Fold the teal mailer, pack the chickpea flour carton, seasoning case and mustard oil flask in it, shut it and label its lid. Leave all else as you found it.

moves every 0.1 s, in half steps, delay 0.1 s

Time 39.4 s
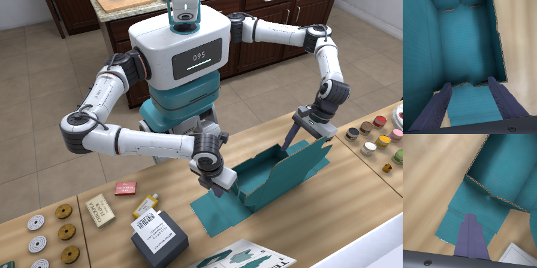C549 R513692354514599508581493442000e427621358 L576690386474595484448500586072e605627470

R531482514485456517500e570468506
R535486518489454513500
R535490518494456508500
R523496511498474504500
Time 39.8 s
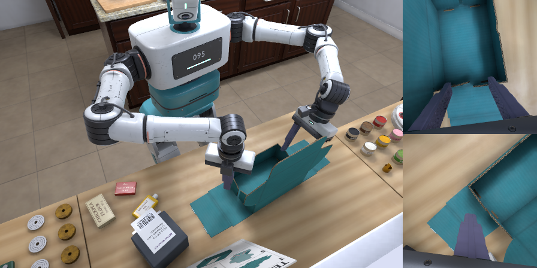C549 R520687359501600501596499473000e442615359 L576690386474595484448500586072e605627470

R508500504500492502500
R502502498
R502502498500500500500
R496504494500504500500
R465506476500522500500
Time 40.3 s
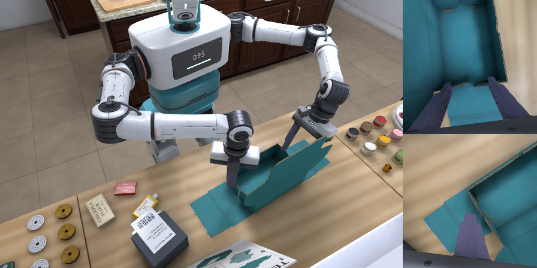C549 R521687360500600500598500481000e446615360 L576690386474595484448500586072e605627470

R430508455500542500500
R415514448500550500500
R419522452500550500500
R430534455500542500500
